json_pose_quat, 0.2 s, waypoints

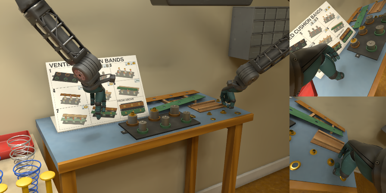R 185 -295 27, 4 0 -100, 100 -9 4, 9, tips 17 30 106, 18 64 107, 7 43 74, -10 40 66. L 112 332 110, -1 -1 -100, -94 34 0, 51, tips 15 -14 125, 24 -80 125, 7 -80 125, -10 -40 66. Base. Camera -888 511 500, 89 -32 -31, -34 -94 0
{"right": {"position": [0.185, -0.295, 0.027], "rotation": [0.014, 0.736, 0.676, 0.013], "gripper": 0.009, "thumb": [0.017, 0.030, 0.106], "index": [0.018, 0.064, 0.107], "middle": [0.007, 0.043, 0.074], "ring": [-0.010, 0.040, 0.066]}, "left": {"position": [0.112, 0.332, 0.110], "rotation": [0.005, 0.575, -0.818, 0.002], "gripper": 0.051, "thumb": [0.015, -0.014, 0.125], "index": [0.024, -0.080, 0.125], "middle": [0.007, -0.080, 0.125], "ring": [-0.010, -0.040, 0.066]}, "base": [0.000, 0.000, 0.000]}

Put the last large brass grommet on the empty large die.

{"right": {"position": [0.186, -0.296, 0.024], "rotation": [0.015, 0.736, 0.676, 0.013]}, "left": {"rotation": [0.005, 0.578, -0.816, 0.004], "gripper": 0.052, "thumb": [0.015, -0.013, 0.125], "ring": [-0.010, -0.040, 0.065]}}
